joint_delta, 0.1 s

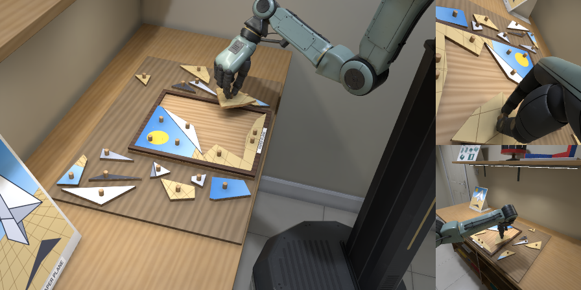R joints 48 3 102 37 -98 -78, 434 -206 94, 1 -1 -100, 80 60 0, 0, tips 19 43 149, 21 69 151, 8 53 81, -13 50 72. Torso joints 765. Base. Camera 624 994 895, -11 -76 -64, -99 7 8

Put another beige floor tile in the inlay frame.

R491492509511427420500t501507498i501493498m500500500r500500500 B500500500
